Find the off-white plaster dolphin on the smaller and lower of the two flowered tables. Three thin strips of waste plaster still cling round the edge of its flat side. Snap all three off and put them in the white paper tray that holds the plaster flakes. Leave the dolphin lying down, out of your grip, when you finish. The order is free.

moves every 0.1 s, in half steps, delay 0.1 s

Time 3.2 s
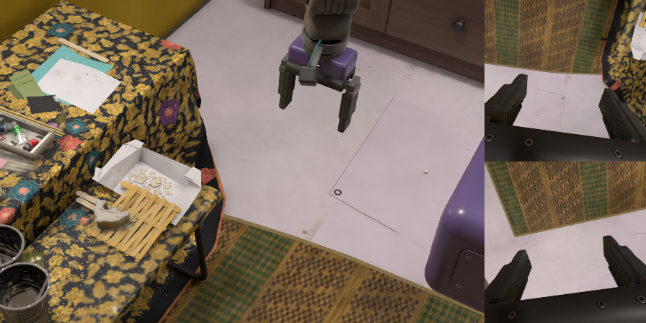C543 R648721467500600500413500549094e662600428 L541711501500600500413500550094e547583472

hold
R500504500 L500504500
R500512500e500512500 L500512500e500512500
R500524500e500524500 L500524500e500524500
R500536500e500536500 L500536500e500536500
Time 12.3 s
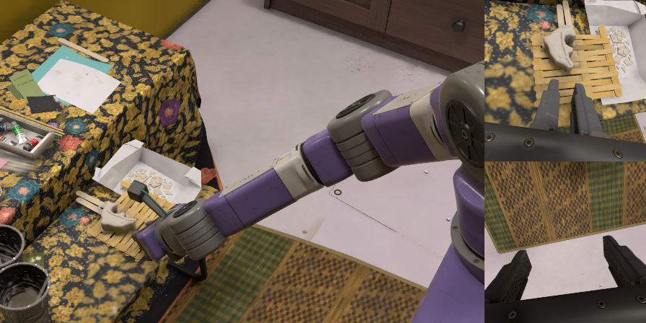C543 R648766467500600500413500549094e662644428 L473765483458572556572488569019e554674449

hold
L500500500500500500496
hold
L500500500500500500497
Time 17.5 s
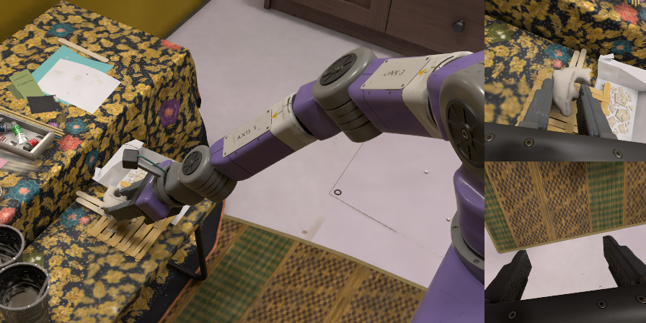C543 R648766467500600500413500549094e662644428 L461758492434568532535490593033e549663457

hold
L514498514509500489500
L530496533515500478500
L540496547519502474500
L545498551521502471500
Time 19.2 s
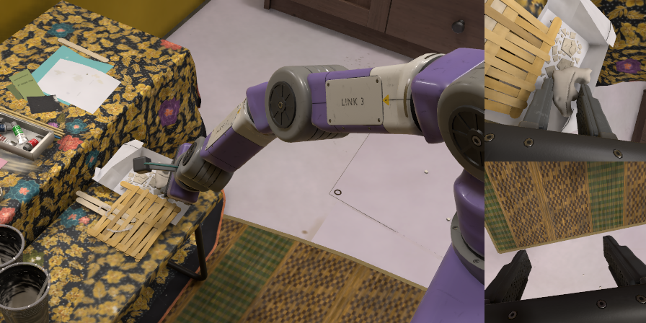C543 R648766467500600500413500549094e662644428 L482766515469576558522447582033e533662449

hold
hold
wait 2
L500502500
L502502500
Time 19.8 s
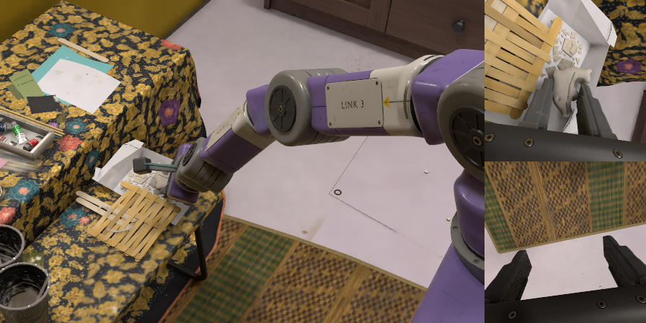C543 R648766467500600500413500549094e662644428 L482766516469575558522447582033e533662449

L502502500
hold
hold
L500496500
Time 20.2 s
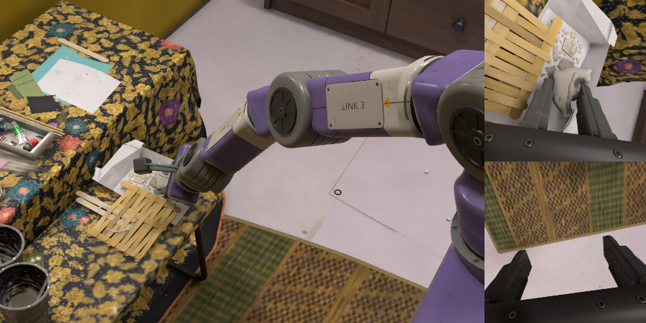C543 R648766467500600500413500549094e662644428 L482766516469575558522447582033e533663449

L500488498498500500500
L491472491494504503500
L477460479489506507500e484434534
L461464460481510512500
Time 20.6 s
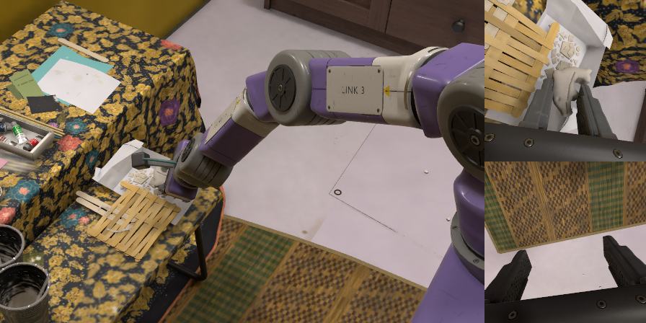C543 R648766467500600500413500549094e662644428 L480762514468576556524449583033e532658453

L447476446474514517500
L438490437470514520500
L434500438470514520500
L438510439470516520500
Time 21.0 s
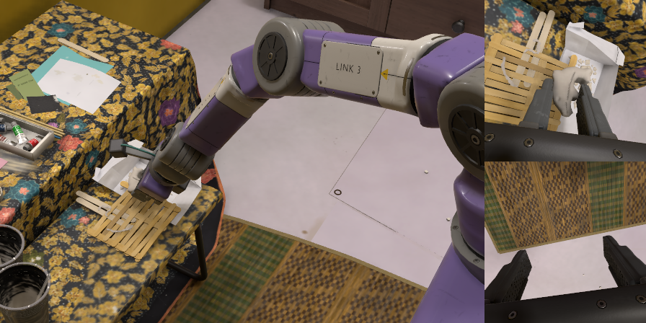C543 R648766467500600500413500549094e662644428 L467758501462582542539473588033e527649454

L445516446472516518500
L459520463478512515500
L473520479483508512500
L480518486487506510500
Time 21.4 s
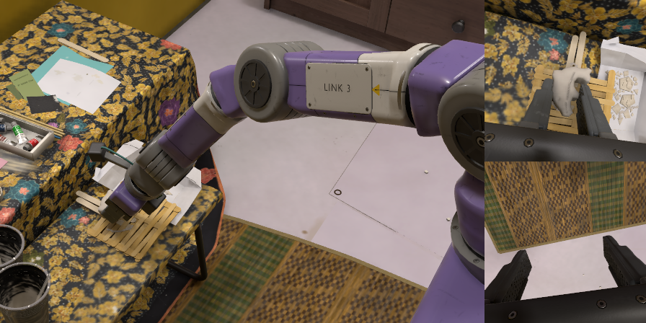C543 R648766467500600500413500549094e662644428 L459762492457584532550493587033e522654447

L483506490493504507500
hold
hold
hold
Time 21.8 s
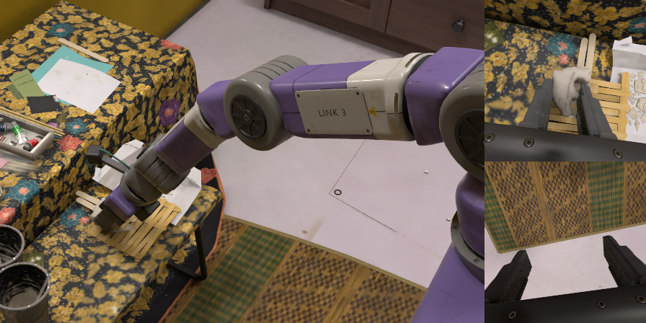C543 R648766467500600500413500549094e662644428 L456763491455584530551497586033e520656443

hold
hold
L498500502
L498498502
hold
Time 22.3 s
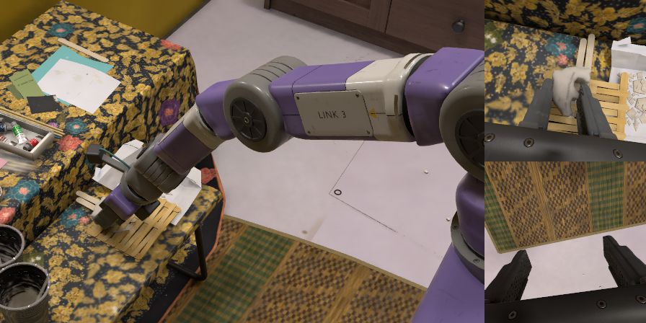C543 R648766467500600500413500549094e662644428 L456763491455584530551497586033e520656443

hold
hold
L500506500
L500510498
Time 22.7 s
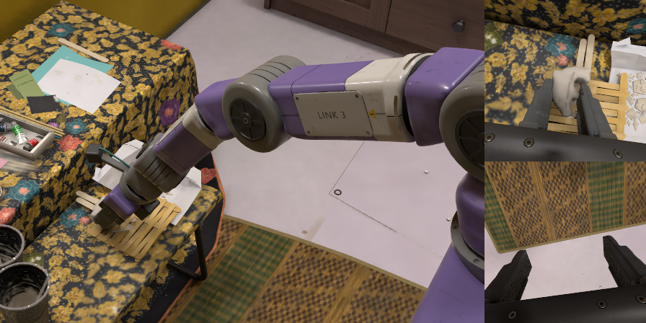C543 R648766467500600500413500549094e662644428 L456763491455584530551497586033e520657442

L500510498
L500508500
L498504500
hold
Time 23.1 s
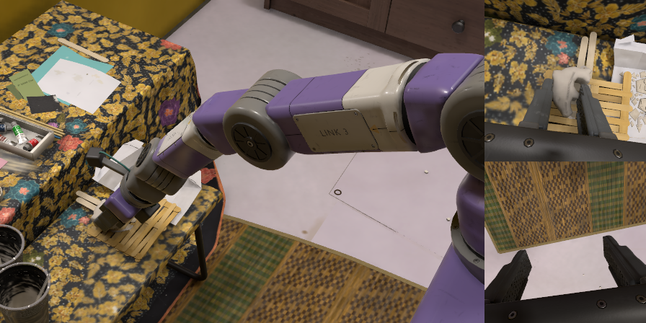C543 R648766467500600500413500549094e662644428 L456765491455584530551497586033e520660439

hold
hold
L504500500
L508500499
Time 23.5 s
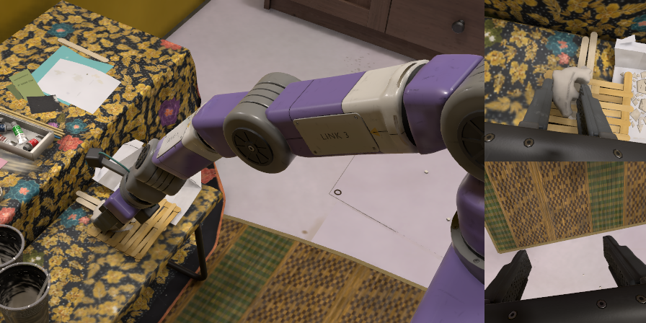C543 R648766467500600500413500549094e662644428 L456765491455584530551497586033e520661439

L510500501
L512502497
L517506494498500498500e522488536
L511500493e531492539
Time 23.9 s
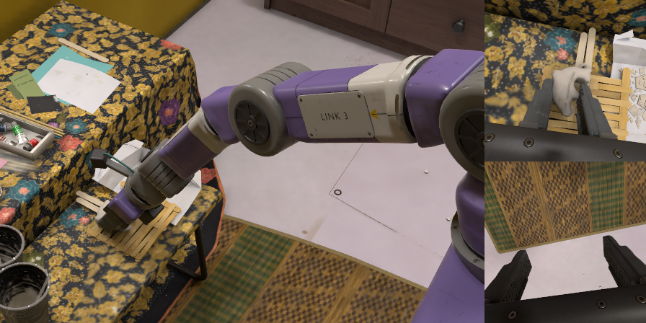C543 R648766467500600500413500549094e662644428 L458765491455584530551497586033e521658443

L504496498500500500500e523496525
Le509496511
L498498498
hold
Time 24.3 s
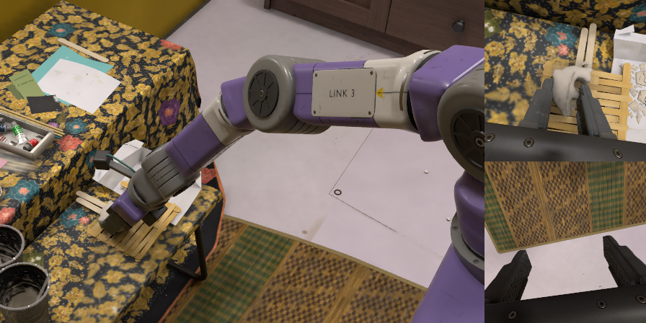C543 R648766467500600500413500549094e662644428 L459765490455584530551497586033e526657448

L498498500
hold
hold
Le491498493
hold
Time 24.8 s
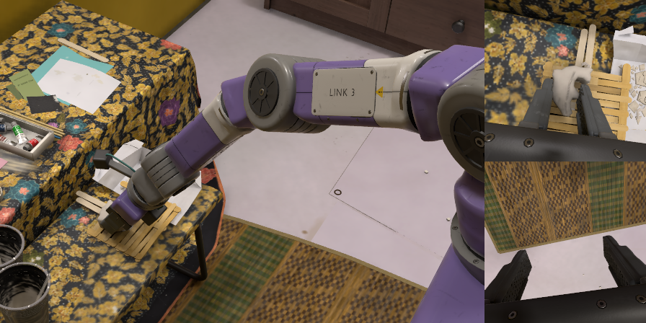C543 R648766467500600500413500549094e662644428 L459765490455584530551497586033e526657448

Le491496493
hold
hold
L506506503494500499500e486504486
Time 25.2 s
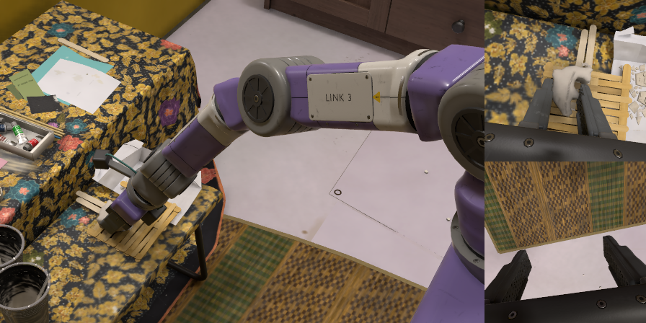C543 R648766467500600500413500549094e662644428 L459765490455584530551497586033e524656447

L502504504490500497500e481508474
L498498500
L504498498498500498500
L508500497498500500500
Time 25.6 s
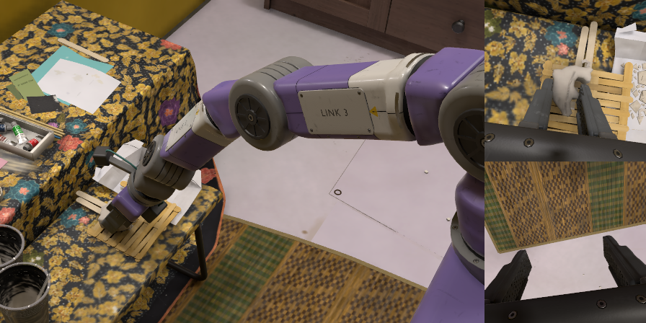C543 R648766467500600500413500549094e662644428 L460765490456586526551500586033e522657444

L510500497
L512500497
L512500497
L512500497
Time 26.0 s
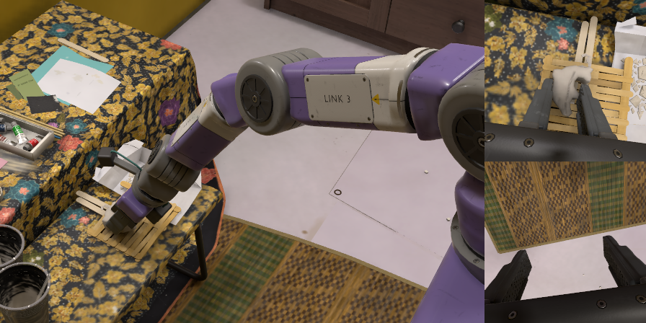C543 R648766467500600500413500549094e662644428 L462765490456586525551501586033e524655448

L512500497
L511500495
L512500497
L512500497
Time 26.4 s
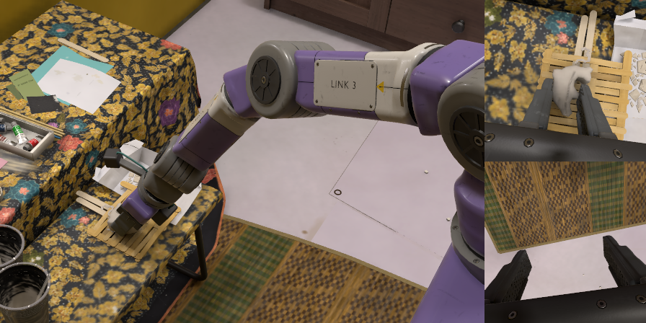C543 R648766467500600500413500549094e662644428 L464765489456586525551501586033e526653451

L508500497
hold
hold
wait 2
L502502498
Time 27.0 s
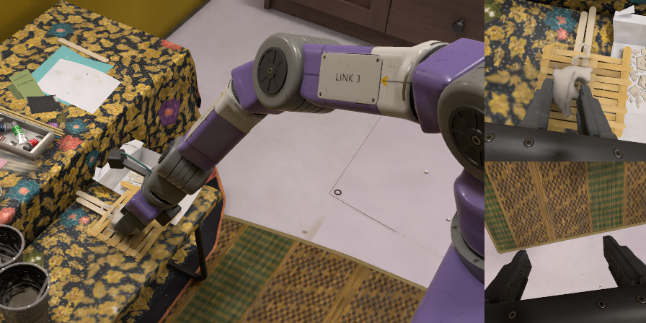C543 R648766467500600500413500549094e662644428 L465765489456586525551501586033e529653453

hold
hold
L492496501500502500500
L482494504500504500500
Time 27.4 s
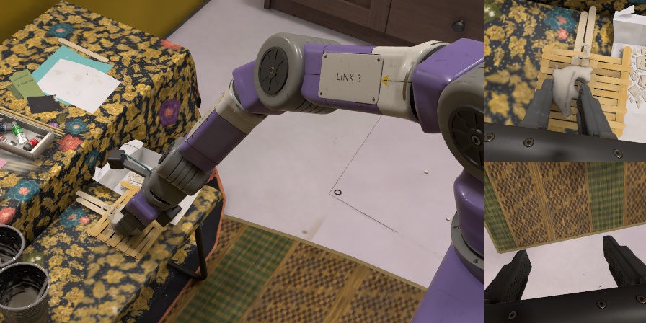C543 R648766467500600500413500549094e662644428 L465765488456586526551501586033e529653453

L475496507
L471498510
L471500510
L475500507
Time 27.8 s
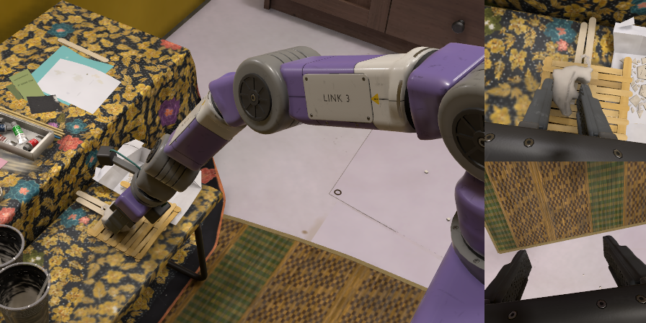C543 R648766467500600500413500549094e662644428 L460764490456586526552501585033e523654447

L486502502
L494504501502500502500
L500506502
hold
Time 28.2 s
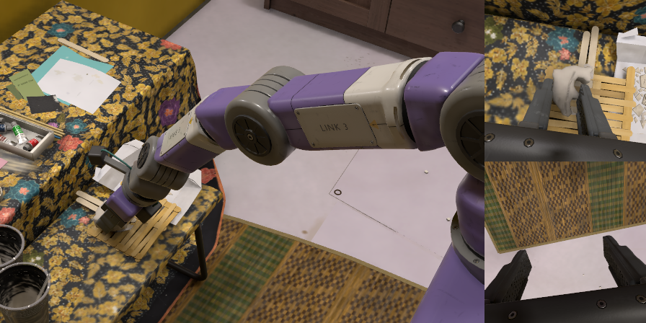C543 R648766467500600500413500549094e662644428 L457765490456586527552501585033e521659441

L502502500
L506502497
L510502497
L512502497
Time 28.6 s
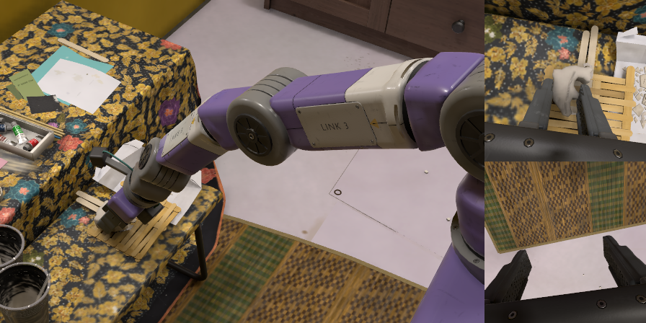C543 R648766467500600500413500549094e662644428 L458765490455585527552500585033e521660441

L514502496
L514502496
L515502494498500498500
L519502494
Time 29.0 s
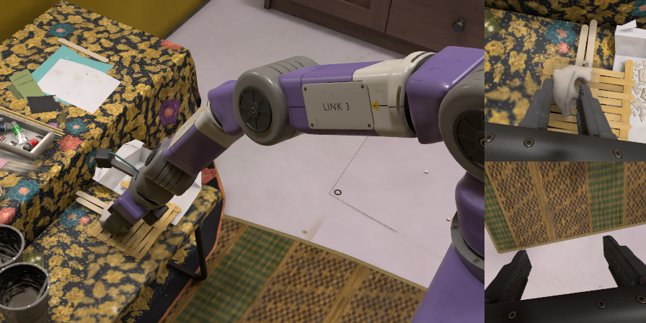C543 R648766467500600500413500549094e662644428 L460766490455585527552500585033e523657445

L520500496
L520500496
L520500496
L520500496
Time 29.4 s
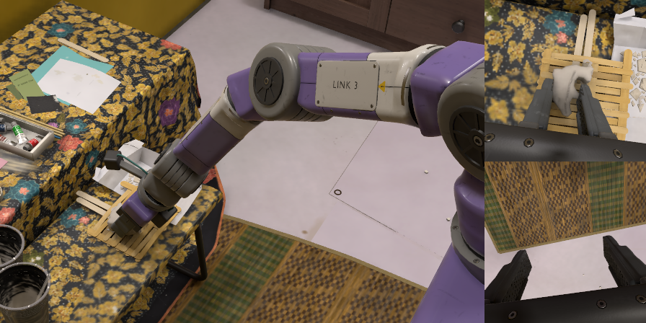C543 R648766467500600500413500549094e662644428 L464766489456586527552500585033e527655451

L518500496
L516500498
L510500499
hold
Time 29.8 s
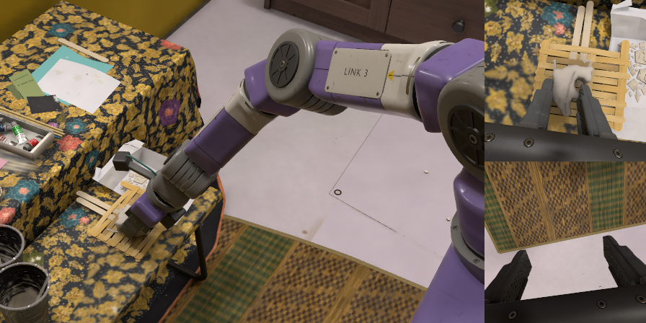C543 R648766467500600500413500549094e662644428 L468765488456586527552500585033e532654455

hold
L500498498498498498500
L498494498496498497500
L488494487498492500500
